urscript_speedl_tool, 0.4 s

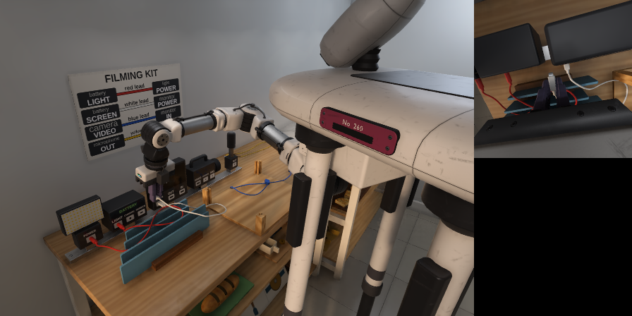R -257 491 772, -14 98 12, 63 0 77, 12. Base. Camera 606, 0 42 91, 100 -1 0

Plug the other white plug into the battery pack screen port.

speedl(in_tool([0.001, -0.063, 0.058, -0.03, 0.39, 0.00]), a=5)
rq_move(255)
set_base([0.000, 0.000, 0.000])
